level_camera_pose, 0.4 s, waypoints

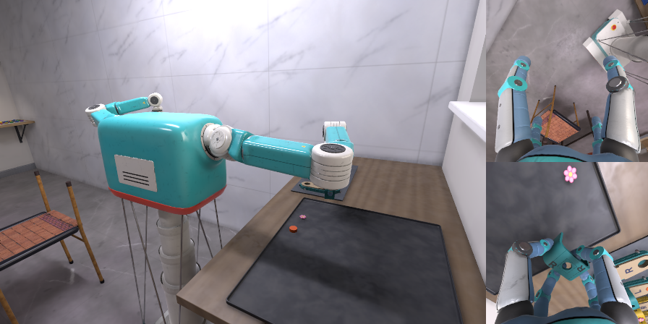R 302 413 847, 0 100 -1, 30 1 95, 54, tips 0 -35 123, 12 0 117, 0 33 123, -11 0 117. L -465 321 1364, 0 100 0, 87 0 -50, 126, tips 0 73 123, 73 0 123, 0 -73 123, -73 0 123. Base. Camera 509, -2 33 94, 100 5 0
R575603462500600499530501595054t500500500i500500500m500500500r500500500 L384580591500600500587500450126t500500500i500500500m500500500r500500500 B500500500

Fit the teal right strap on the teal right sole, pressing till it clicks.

R583607496500600500548500588039t500520493i497500499m500472489r502500499
